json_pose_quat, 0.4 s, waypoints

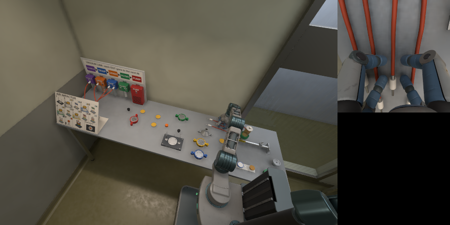R 9 -668 18, 4 -1 -100, 79 61 3, 44, tips 0 -31 157, 32 0 157, 0 32 157, -32 0 157. Base. Camera 378 348 1183, 11 -66 -75, -97 -24 6
{"arm": {"position": [0.009, -0.668, 0.018], "rotation": [0.021, 0.442, 0.897, 0.006], "gripper": 0.044, "thumb": [0.000, -0.031, 0.157], "index": [0.032, 0.000, 0.157], "middle": [0.000, 0.032, 0.157], "ring": [-0.032, 0.000, 0.157]}, "base": [0.000, 0.000, 0.000]}

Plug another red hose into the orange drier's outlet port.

{"arm": {"position": [0.009, -0.668, 0.014], "rotation": [0.022, 0.442, 0.897, 0.007], "gripper": 0.036, "thumb": [0.000, -0.027, 0.158], "index": [0.028, 0.000, 0.158], "middle": [0.000, 0.027, 0.157], "ring": [-0.028, 0.000, 0.158]}}
